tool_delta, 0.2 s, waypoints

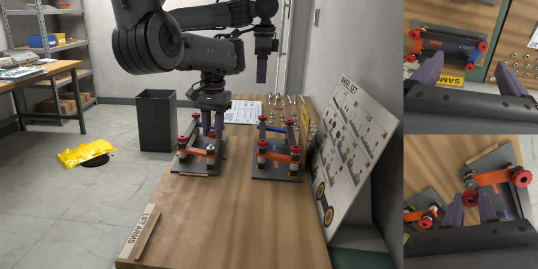R 28 343 848, 0 100 0, -88 1 47, 28. L 190 217 1020, 0 100 0, 19 0 98, 94. Base. Camera 1267, 0 38 92, 100 1 0

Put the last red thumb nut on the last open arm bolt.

R494504510500500489490 L500500500 B500500500
